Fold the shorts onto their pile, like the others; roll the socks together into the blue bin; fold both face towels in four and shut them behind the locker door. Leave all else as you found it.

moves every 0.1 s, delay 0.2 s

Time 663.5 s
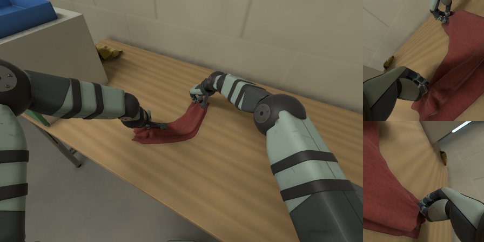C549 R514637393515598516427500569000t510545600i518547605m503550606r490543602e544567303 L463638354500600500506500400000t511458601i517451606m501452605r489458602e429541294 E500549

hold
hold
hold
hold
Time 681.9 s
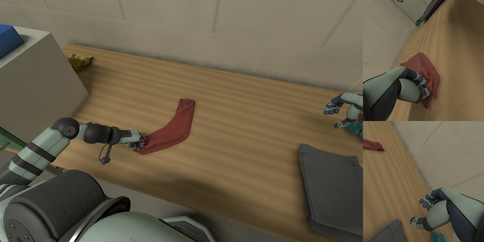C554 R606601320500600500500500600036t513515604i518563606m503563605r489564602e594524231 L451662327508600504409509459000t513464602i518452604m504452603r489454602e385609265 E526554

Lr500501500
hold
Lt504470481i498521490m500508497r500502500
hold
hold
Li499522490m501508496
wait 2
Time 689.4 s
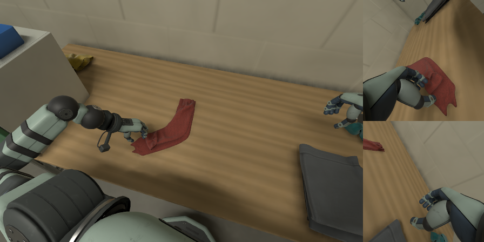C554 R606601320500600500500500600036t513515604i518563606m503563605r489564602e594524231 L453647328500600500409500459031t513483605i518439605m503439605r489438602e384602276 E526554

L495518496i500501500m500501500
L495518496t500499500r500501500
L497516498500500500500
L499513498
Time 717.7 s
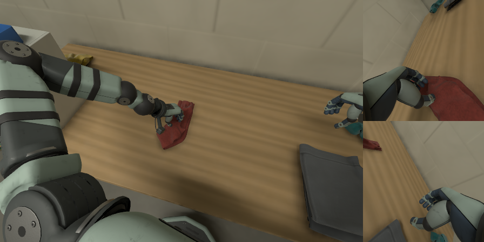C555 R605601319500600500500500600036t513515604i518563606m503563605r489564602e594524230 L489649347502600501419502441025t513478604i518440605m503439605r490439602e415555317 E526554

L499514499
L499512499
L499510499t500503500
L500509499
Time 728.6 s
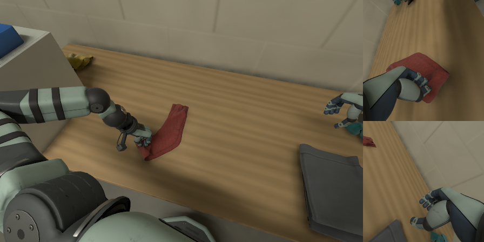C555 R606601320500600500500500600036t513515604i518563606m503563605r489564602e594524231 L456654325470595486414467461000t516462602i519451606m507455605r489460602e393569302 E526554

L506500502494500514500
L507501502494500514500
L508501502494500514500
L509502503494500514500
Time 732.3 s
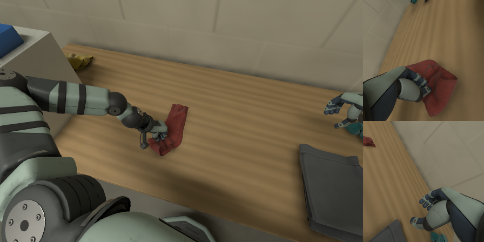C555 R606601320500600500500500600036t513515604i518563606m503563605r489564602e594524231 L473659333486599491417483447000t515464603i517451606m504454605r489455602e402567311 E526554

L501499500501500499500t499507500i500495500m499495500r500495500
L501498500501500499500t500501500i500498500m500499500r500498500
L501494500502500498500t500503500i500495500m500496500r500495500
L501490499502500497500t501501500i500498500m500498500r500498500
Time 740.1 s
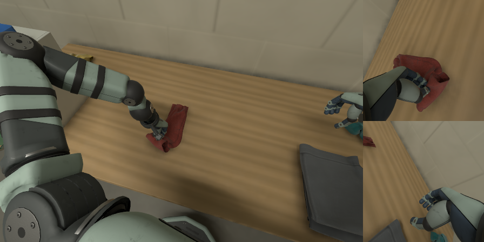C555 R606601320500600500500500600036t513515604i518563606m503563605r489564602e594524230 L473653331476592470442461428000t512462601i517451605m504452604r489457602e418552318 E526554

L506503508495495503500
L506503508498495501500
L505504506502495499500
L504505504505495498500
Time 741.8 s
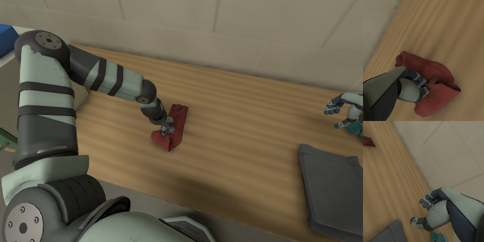C555 R606601319500600500500500600036t513515604i518563606m503563605r489564602e594524230 L478657338482593469454464419000t512462601i517451605m504452604r489457602e428553322 E526554

L506499502505499497500m500510495
L506500502506499497500
L506502502506499497500
L505502502506499497500i500522490
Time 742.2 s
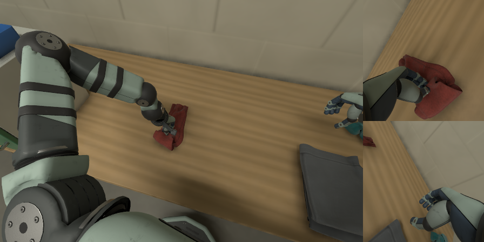C555 R605601319500600500500500600036t513515604i518563606m503563605r489564602e594524230 L481657339486596476454472416000t512462601i517451605m504452604r489457602e427554322 E526554

L504501502506499497500t505474484m501509496
L503501502504499497500t504481490i500517493m501507497r500499500
L502500502t501496499i500507498m501501500r500495500
L501499502501500500500t500510503i500498500m501496501r500492500
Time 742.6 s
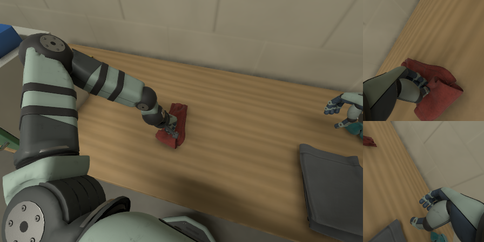C555 R605601319500600500500500600036t513515604i518563606m503563605r489564602e594524230 L484658340491598484454482413000t512462601i517451605m503453604r489457602e428555323 E526554

L501498502501500500500i500499500m501497501r500495500
L501498501501500499500t500514502i500495500m500494500r500494500
L501498501501500499500t500507501i500498500m500498500r500499500
L500498501502500499500t500505500i500496500m500496500r500496500
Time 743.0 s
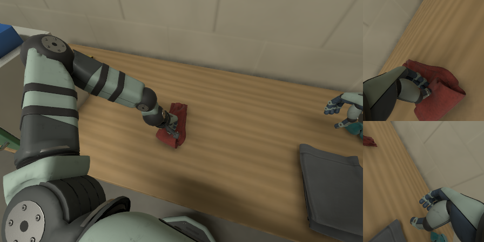C555 R606601319500600500500500600036t513515604i518563606m503563605r489564602e594524230 L484658342492599486454484413005t513468604i517451605m504450605r489450602e428556323 E526554

L501496501t500501500i500498500m500499500
L501493501502500499500t500504500i500495500m500495500r500494500
L501490501503500498500t500501500i500498500m500498500r500498500
L500487500504500498500t500504500i500495500m500495500r500495500
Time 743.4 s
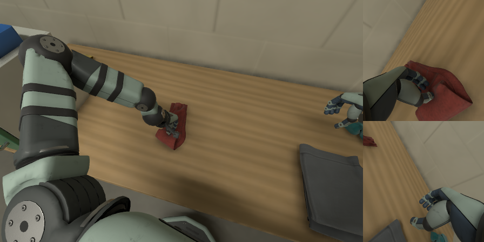C555 R606601319500600500500500600036t513515604i518563606m503563605r489564602e594524230 L485657343494599488454486412016t513475604i517447605m504446605r489447602e427555322 E526554

L499484500504500498500t500502500i500498500m500499500r500498500
L498484497505500497500t500504500i500497500m500497500r500496500
L497484494507500497500i500498500m500498500
L495485490508500496500e483502493
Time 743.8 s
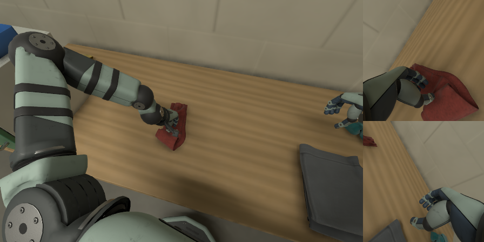C555 R605601319500600500500500600036t513515604i518563606m503563605r489564602e594524230 L485652343496600493453492412023t513478604i517442605m504442605r489442602e424553321 E526554

L494487487507500496500e480504492
L494489488506500497500
L495492491504500498500
L498495495502500499500
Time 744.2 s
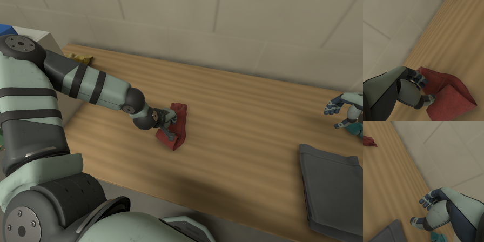C555 R605601319500600500500500600036t513515604i518563606m503563605r489564602e594524230 L484645340502600504453504412028t513481604i517440605m503441605r489440602e417553317 E526554

hold
hold
hold
hold
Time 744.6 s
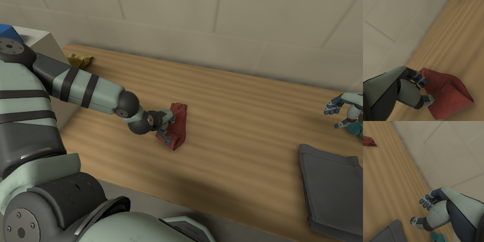C555 R606601320500600500500500600036t513515604i518563606m503563605r489564602e594524231 L483643338504600507453509412028t513481604i517440605m503441605r489440602e414554316 E526554

hold
L499500499
L498500499
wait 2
L500499499
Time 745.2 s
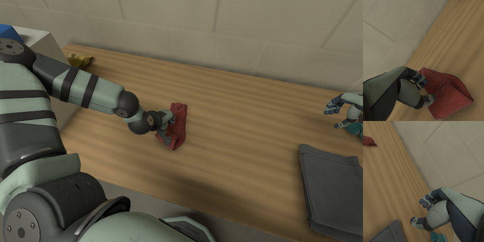C555 R606601320500600500500500600036t513515604i518563606m503563605r489564602e594524230 L482644338504600507453508412028t513481604i517440605m503441605r489440602e413554316 E526554

hold
L499501497501501500500t500499500i500501500r500501500
L497505493502503499500
L494510488502506498500i500499500r500502500
L492513484503509498500t501492499i500503500m500502500
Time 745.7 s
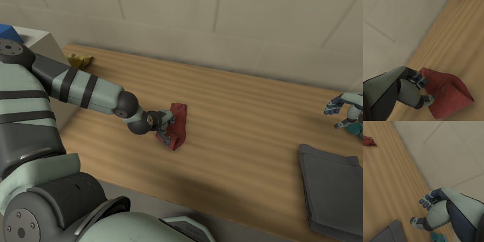C555 R606601320500600500500500600036t513515604i518563606m503563605r489564602e594524230 L482644338504600508453509412028t513481604i517440605m503441605r489440602e413554316 E526554

L492514485504509497500t500499500i500501500m500501500
L494515489504509497500t500496500i500502500m500502500r500502500
L496515494503507499500t501485495i500509497m500506498
L499513498502503500500t500498500i500501500m500501500
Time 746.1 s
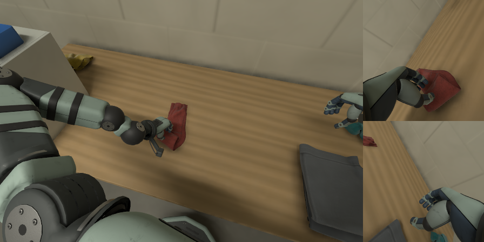C555 R606601319500600500500500600036t513515604i518563606m503563605r489564602e594524230 L480649333508599511444514418022t513476604i517442605m504442605r489441602e400567309 E526554

L501513500t500504501
L500512499m500498501
L500511498
L499510498
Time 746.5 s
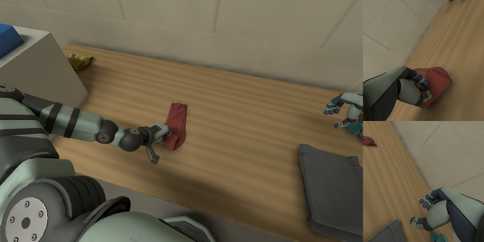C555 R606601320500600500500500600036t513515604i518563606m503563605r489564602e594524231 L479655332510599513440517422015t513472603i517445605m503444605r489443602e397573307 E526554

L500509499
L500507499
L500506499
L500506499500500500500
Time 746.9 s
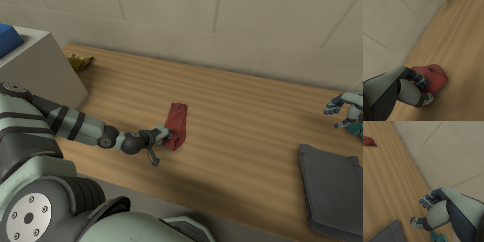C554 R606601320500600500500500600036t513515604i518563606m503563605r489564602e594524231 L479660331510599514440517422021t513478605i517444605m503443605r489443602e400574310 E526554

L499505499
Li501498501r501500501
Lm500499502r501499501
Li501497502
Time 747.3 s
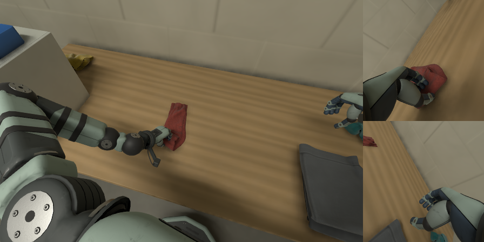C554 R606601320500600500500500600036t513515604i518563606m503563605r489564602e594524231 L479661332511598515440518422021t513478605i517445605m503444604r489443602e400575311 E526554

Lm500498502
Lt500498500i500499501m500500501r500502500
Lt500493499i500503499m500501500r500505500
Lt501485496i500508498m500504499r499507500
Lt501481494i500510497m500505499
Lt502483494i499510497m500505499r500505499
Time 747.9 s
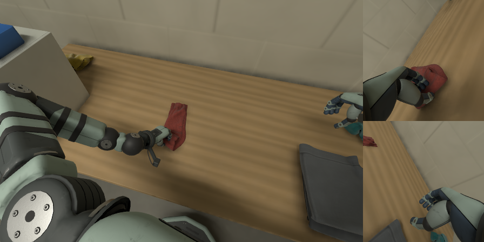C554 R606601320500600500500500600036t513515604i518563606m503563605r489564602e594524231 L479660332511598515440519422016t513474604i518447605m503445605r490446603e400575310 E526554

L498505497t502482492i499512495m500506498
Lt502483491i499514495m500506498r500504499
Lt503478487i499517492m500508497r500503500
Lt504478486i499518492r500503500
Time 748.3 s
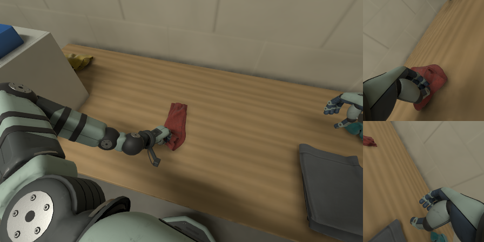C554 R606601320500600500500500600036t513515604i518563606m503563605r489564602e594524231 L479661332511598515440519422000t513462601i517451604m503450603r489450602e400575310 E526554

Lt505477485i500519491m501508497r500503500
Lt505476485i500520491
L498505498r500503500
Li497518492
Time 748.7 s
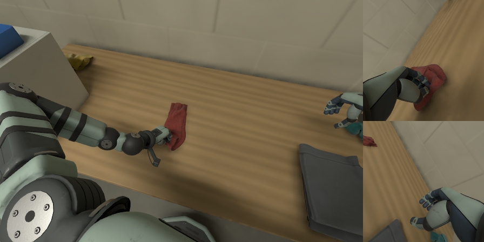C554 R606601320500600500500500600036t513515604i518563606m503563605r489564602e594524231 L479661332511598515440518422000t513460600i520453604m503452603r489453602e400575310 E526554

L498505498m500508497
Lt505476485i498519491
Lm500508497r500503499
Li498519491
Lm501508497
hold
Lt506475484
Li498520490m500509496
hold
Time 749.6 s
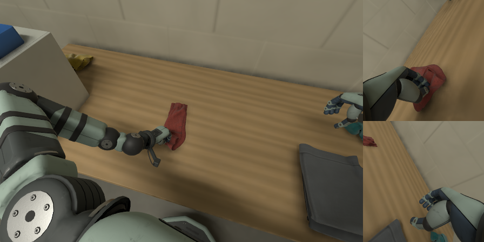C554 R606601320500600500500500600036t513515604i518563606m503563605r489564602e594524231 L480661332511598515440518422000t512460601i518453604m504453603r489456602e400575311 E526554

hold
hold
L498503498498500502500m502508497
L499500499496500503500
L501497500494501504500
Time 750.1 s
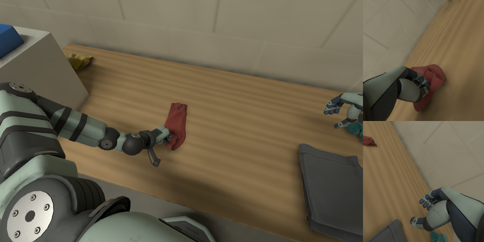C554 R606601320500600500500500600036t513515604i518563606m503563605r489564602e594524231 L479661332511598515440518422000t512460601i519454604m502454603r489456602e400575311 E526554

L501493502493501505500
L501489504493500506500t505474484m500509496
L502487505493499506500r500501500
L502488505491497507500e525475513
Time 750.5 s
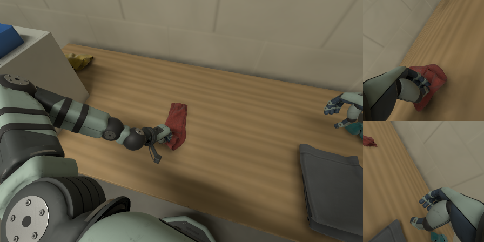C555 R606601320500600500500500600036t513515604i518563606m503563605r489564602e594524231 L480659332506600507438509422000t512461601i519454604m504454604r489456602e403570312 E526554

L503489507489495507500t505474483i497520490
L504490509489493507500i497521490
L504491509489492508500r500501500
L504492510488493508500m501510496
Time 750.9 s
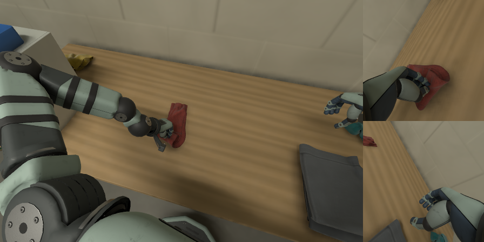C555 R606601320500600500500500600036t513515604i518563606m503563605r489564602e594524231 L480654334497600494441493419000t512460601i519453605m503454604r489457602e412559317 E526554

L504493511489493507500t506473482m501510495
L504496511490492506500i498522489
L504498511491492505500r500501500
L505500511492491504500
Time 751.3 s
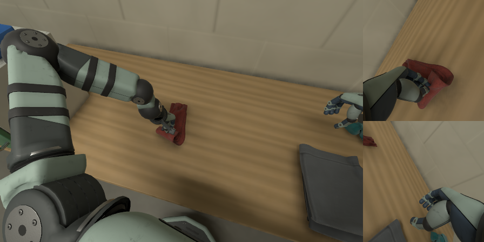C555 R605601319500600500500500600036t513515604i518563606m503563605r489564602e594524230 L482651339487596476452473416000t512460601i518453605m503454604r489458602e425551320 E526554

L505502512494491503500t506472482
L504503512495491502500
L504503512496491502500
L503505510501492500500m502510495
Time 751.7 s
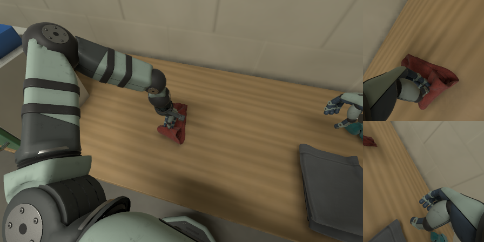C555 R605601319500600500500500600036t513515604i518563606m503563605r489564602e594524230 L484651343485592463466460415000t511460601i518454605m502455604r489459602e434550323 E526554

L503506507507494498500
L502507505510495497500
L501508503510495497500
L500508502507496498500
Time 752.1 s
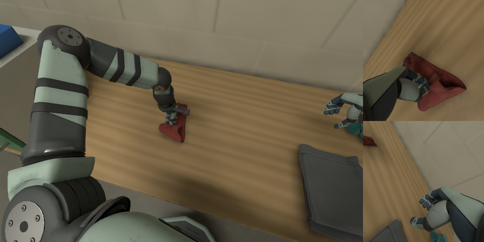C555 R605601319500600500500500600036t513515604i518563606m503563605r489564602e594524230 L486654348490593464477462410000t512460602i518453605m504455605r489459602e437553324 E526554

L500506502505498499500
L500503501503499499500
L500500499
hold
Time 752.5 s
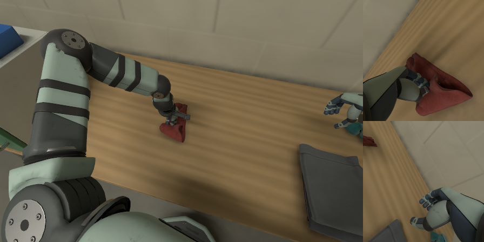C555 R605601319500600500500500600036t513515604i518563606m503563605r489564602e594524230 L486657350494596472480471406000t512460602i518453605m505455605r489459602e438554325 E526554

hold
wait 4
L500500500502500500500
L500501502503501500500
L501501503504501499500
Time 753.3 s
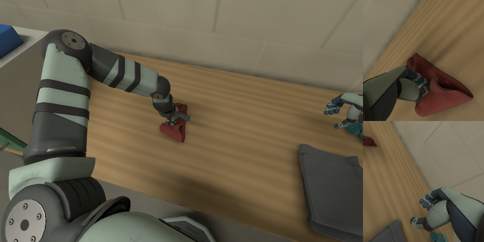C555 R605601319500600500500500600036t513515604i518563606m503563605r489564602e594524230 L486657350495596473480472406000t512460602i518454605m505455605r489459602e437554325 E526554

L501500504505502499500t506473482
L500500504506502499500t504480489i498517492m499507496r500499500
L500500504505501499500t502495498i499507497m499502499r500495500
L501499503504501499500t501509503i499498500m499496501r500492500
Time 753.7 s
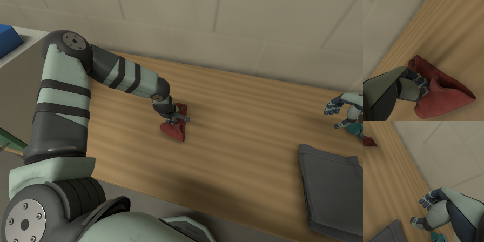C555 R605601319500600500500500600036t513515604i518563606m503563605r489564602e594524230 L487657352495598479478478405000t512460602i518454605m505455605r489459602e437555325 E526554

L501499503t500509503i498498500m500498501r501494500
L500499502t501513503i498495500m500495500r501493500
L500498502501500500500t500508501i499498500m500499500r500498500
L501497502502500499500t500510500i500496500m500496500r500496500
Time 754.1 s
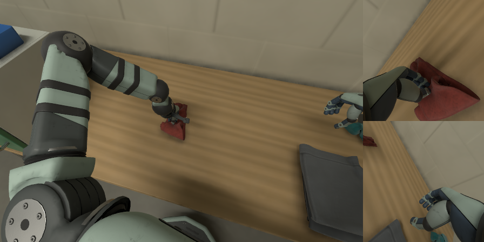C555 R605601319500600500500500600036t513515604i518563606m503563605r489564602e594524230 L487657354496599484476484404001t512466604i518453605m504452605r489453602e437555325 E526554

L501497502t500505500i500499500m500499500r500499500
L500497501502500500500i500496500m500496500r500496500
L500495501502500500500t500499500i500498500m500498500r500498500
L500492500503500499500t500501500i500495500m500495500r500495500
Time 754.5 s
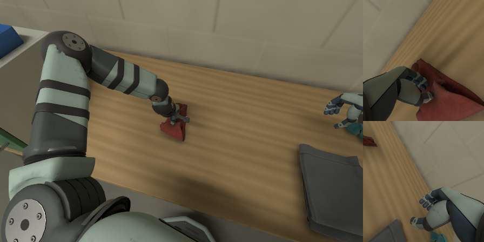C555 R605601319500600500500500600036t513515604i518563606m503563605r489564602e594524230 L488657355497599486476485404015t512476605i517449605m504449605r490449602e437555325 E526554

L500488500504500499500t500499500i500498500m500498500r500498500e495498498
L499485500504500499500t500503500i500496500m500496500r500495500
L499483500504500499500t500504500i500495500m500496500r500495500
L499483496506500499500i500496500m500496500
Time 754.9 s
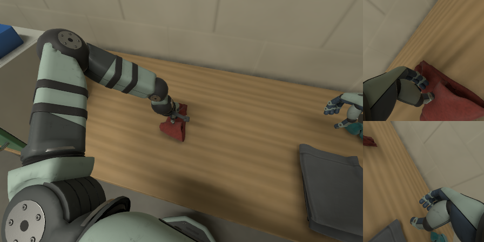C555 R605601319500600500500500600036t513515604i518563606m503563605r489564602e594524230 L488653356497599490476490403019t512477605i517445605m504445605r490445602e436553324 E526554

L498483492508500498500
L497484488508500498500
L497485487507500498500
L497488488506500498500
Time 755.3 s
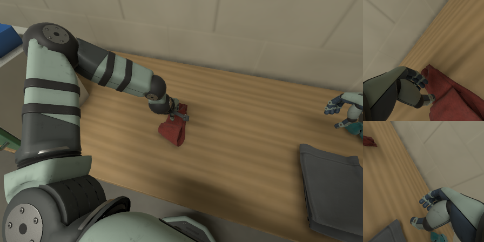C555 R605601319500600500500500600036t513515604i518563606m503563605r489564602e594524230 L488646355499600499476499403027t512480605i517441605m503441605r490440602e433550322 E526554

L497491491504500499500
L498495495
hold
hold
